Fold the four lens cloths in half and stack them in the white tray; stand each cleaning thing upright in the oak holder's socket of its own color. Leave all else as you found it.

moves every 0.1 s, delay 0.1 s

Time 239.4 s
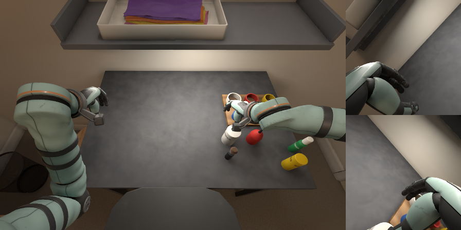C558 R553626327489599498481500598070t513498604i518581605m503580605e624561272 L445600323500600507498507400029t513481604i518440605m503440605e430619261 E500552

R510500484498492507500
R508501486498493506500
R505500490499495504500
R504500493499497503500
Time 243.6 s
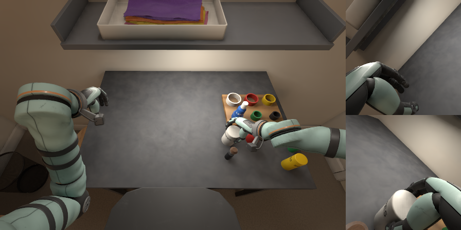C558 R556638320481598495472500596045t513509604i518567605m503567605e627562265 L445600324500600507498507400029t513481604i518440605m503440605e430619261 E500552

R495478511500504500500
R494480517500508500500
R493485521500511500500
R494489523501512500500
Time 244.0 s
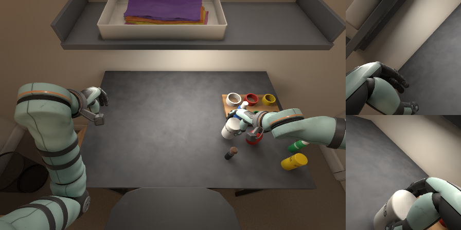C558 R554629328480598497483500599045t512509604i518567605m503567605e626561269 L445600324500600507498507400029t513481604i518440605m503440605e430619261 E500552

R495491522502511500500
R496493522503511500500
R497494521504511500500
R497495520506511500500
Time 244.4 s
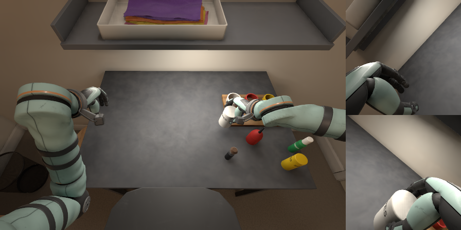C558 R552627337480598503498497600045t512509604i518567605m503567605e622566274 L445600324500600507498507400029t513481604i518440605m503440605e430619261 E500552

R498495519506511499500e490511510
R499496518505511499500e490510511
R499497518505511499500e489512510
R500497517505511499500
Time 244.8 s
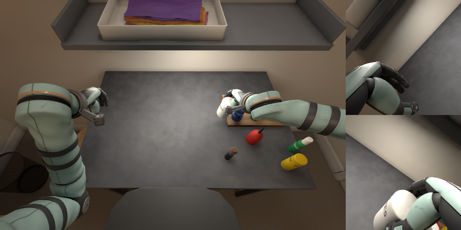C558 R552626348483597515517488598045t512509604i518567605m503567605e618571279 L445600323500600507498507400029t513481604i518440605m503440605e430619261 E500552

R502496516504511498500
R505497514503511497500
R506497514503511497500
R508497515503511497500
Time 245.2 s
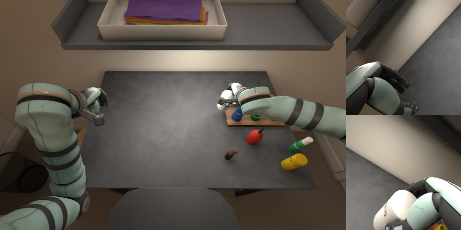C558 R554625355489597522533483593045t512509604i518567605m503567605e613575282 L445600324500600507498507400029t513481604i518440605m503440605e430620261 E500552

R512497516503511497500
R517498517502508498500
R519499516501504498500t503522496i499486498m501493499
R520501512e504493501
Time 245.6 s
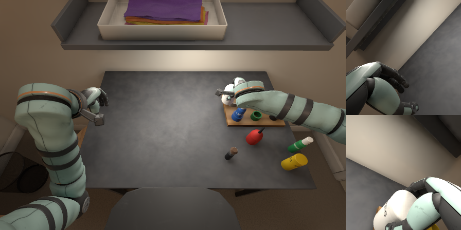C558 R561625362495597525543480588045t512509604i518567605m503567605e611576284 L445600323500600507498507400029t513481604i518440605m503440605e430619261 E500552

R518502508501500500500e505493499
R514501504
R509500502
R504499500
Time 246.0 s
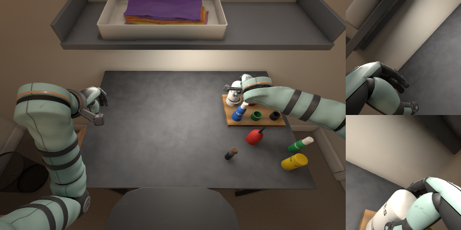C558 R568626366495596526543479588045t514510604i518567605m504568605e613573283 L445600323500600507498507400029t513481604i518440605m503440605e430619261 E500552

hold
hold
hold
R499499499
R499499499500501499500t500522497
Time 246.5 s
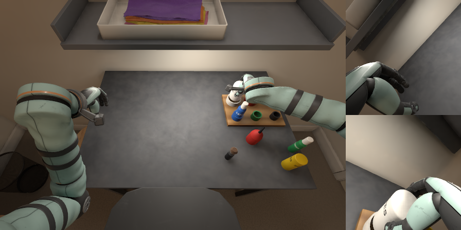C558 R568627366495596526543479588045t514510604i518567605m504568605e613573283 L445600323500600507498507400029t513481604i518440605m503440605e430619261 E500552

R499500499
R499501499500500498500
R499502498
R499502498
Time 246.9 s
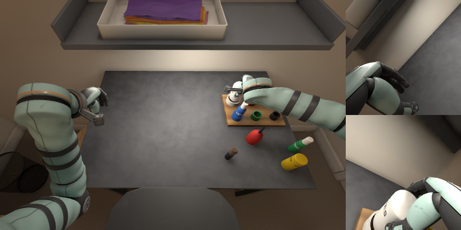C558 R568628366497597526543478587045t513510605i518567605m504568605e612574283 L445600323500600507498507400029t513481604i518440605m503440605e430619261 E500552

R499502498
R499501499
R500501499499500501500
R500501500498500502500
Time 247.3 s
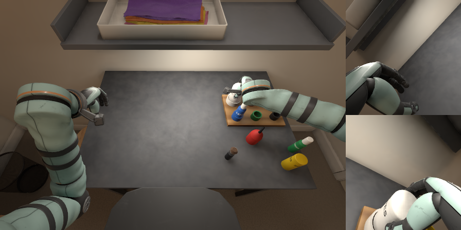C558 R568630366496597525544479588045t513510605i518567605m504568605e612575283 L445600323500600507498507400029t513481604i518440605m503440605e430619261 E500552

R500500501497500502500
R501498501496500503500
R502498501496500503500
R502499502496500503500
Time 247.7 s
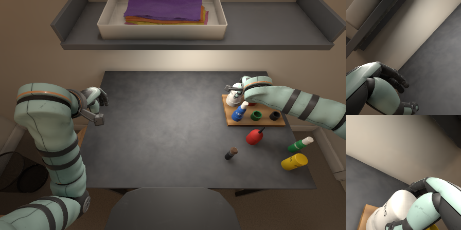C558 R569630366492598519544486589045t513510605i518567605m504568605e612574284 L445600323500600507498507400029t513481604i518440605m503440605e430619261 E500552

R502499502496500503500
R502499502496500503500
R502500502496500503500
R501500501497500503500
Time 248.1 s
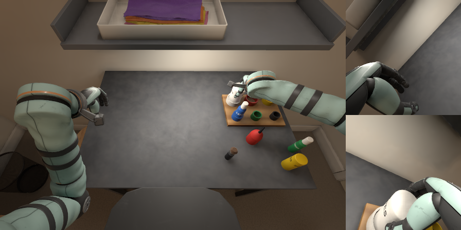C558 R570631367488598513545493589045t513510605i518567605m504568605e612572285 L445600323500600507498507400029t513481604i518440605m503440605e430619261 E500552

R500499501498500502500
R500499500498500501500
R500499499
Rt502522496
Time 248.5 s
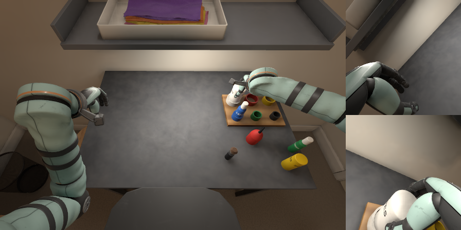C558 R570631368486598510545497589045t513510605i518567605m504568605e612572285 L445600323500600507498507400029t513481604i518440605m503440605e430619261 E500552

hold
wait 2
R499500500
R500503500
R500503499
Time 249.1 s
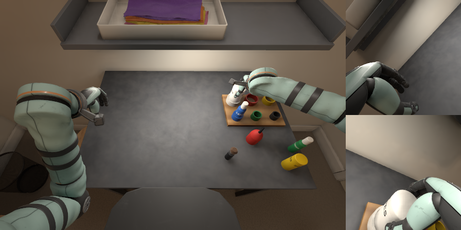C558 R570632368486598510545497589045t513510605i518567605m504568605e612573285 L445600323500600507498507400029t513481604i518440605m503440605e430619261 E500552

R500502499
R500503499
R500503499
R500503499
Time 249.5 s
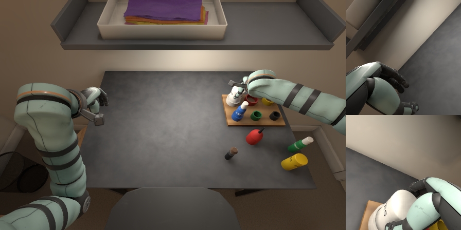C558 R570635368486598510545497589045t513510605i518567605m504568605e611574285 L445600323500600507498507400029t513481604i518440605m503440605e430619261 E500552

R499502499
R499500499
R499500499
hold
hold
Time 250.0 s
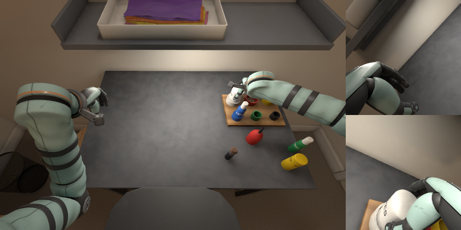C558 R570635368486598510545497589045t513510605i518567605m504568605e611574285 L445600323500600507498507400029t513481604i518440605m503440605e430619261 E500552

R500498499
hold
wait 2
R499499499t502519497i499488498m500493499
Rt501508500i499495500m500497500
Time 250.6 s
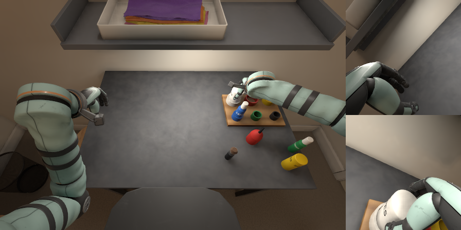C558 R570635368486598510545497589045t513510605i518567605m504568605e611574285 L445600323500600507498507400029t513481604i518440605m503440605e430619261 E500552

Rt500499500i500501500m500501500
hold
Rt500499500i500501500m500502500
Rt500498500i500502500m500502500
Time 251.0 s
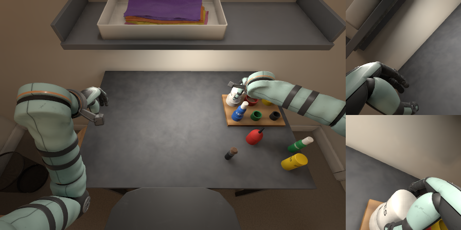C558 R570636368486598510545497589049t513508605i518569605m503569606e611574285 L445600323500600507498507400029t513481604i518440605m503440605e430619261 E500552

Rt500496500i500504500m500505500
Rt500491500i500510500m500509500
Rt499493500i500508500
hold
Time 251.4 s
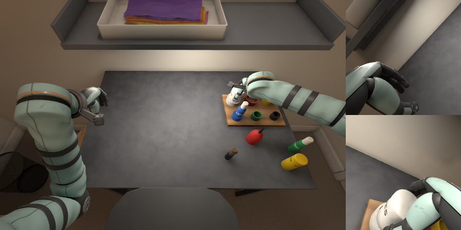C558 R570636368486598510545497589066t513500605i518578606m503578606e611574285 L445600323500600507498507400029t513481604i518440605m503440605e430619261 E500552

hold
hold
R500493499i499500500
R500486499t500505500i499496500m500498499
R500478499500500501500t500501500i500499500m500499500
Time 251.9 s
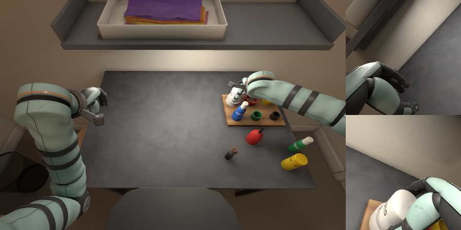C558 R570633368486598511545497589066t513500605i518578605m503578605e612573285 L445600323500600507498507400029t513481604i518440605m503440605e430619261 E500552

R503474498500500502500t500504500i500497500m500498500
R513479495501500505500t500499500i500502500m500501500
R523485492502500507500
R527490489502499507500m500501500
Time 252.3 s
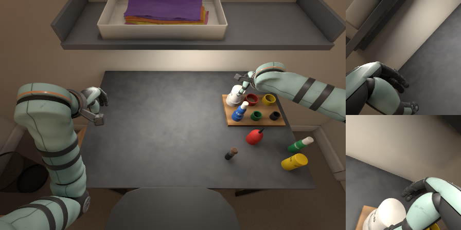C559 R576625366479597512545499589064t513501605i518578605m503578605e618567280 L445600323500600507498507400029t513481604i518440605m503440605e430619261 E500552

R526492487501499506500
R523493483500500504500
R520494479
R517495476500500500500
